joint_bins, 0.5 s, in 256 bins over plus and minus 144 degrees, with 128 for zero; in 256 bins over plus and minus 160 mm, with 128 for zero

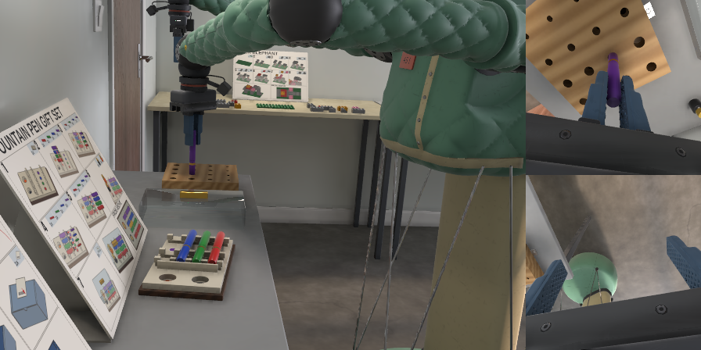R joints 127 93 -114 116 -86 103 -137, 551 -633 305, 0 0 -100, -34 -94 0, 110. L joints 95 7 -102 100 92 -78 -152, 637 -223 136, 0 0 -100, 90 43 0, 14. Torso joints 643. Camera 1089 1123 422, -42 -87 -25, -91 42 5

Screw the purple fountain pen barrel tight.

128 128 128 128 128 128 128 255 128 128 129 128 128 127 119 0 128
